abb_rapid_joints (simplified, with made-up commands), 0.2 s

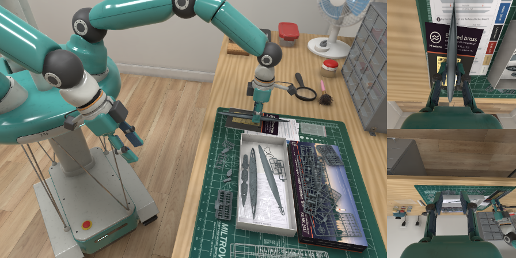R joints -31 46 93 -17 28 -8, 539 108 924, 28 34 -90, -76 64 0, 40. L joints 39 54 55 -18 59 -166, 507 571 781, 0 0 -100, 71 -71 0, 20. Torso joints 515. Camera 978 -24 1402, -60 41 -69, 57 82 0
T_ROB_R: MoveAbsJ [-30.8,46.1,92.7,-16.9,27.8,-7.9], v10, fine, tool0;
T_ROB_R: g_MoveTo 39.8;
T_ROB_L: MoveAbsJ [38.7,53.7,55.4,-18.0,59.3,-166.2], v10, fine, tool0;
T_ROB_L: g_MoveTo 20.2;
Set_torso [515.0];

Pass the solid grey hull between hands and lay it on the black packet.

T_ROB_L: MoveAbsJ [38.8,53.7,55.4,-18.0,59.2,-166.1], v10, fine, tool0;
T_ROB_L: g_MoveTo 10.5;
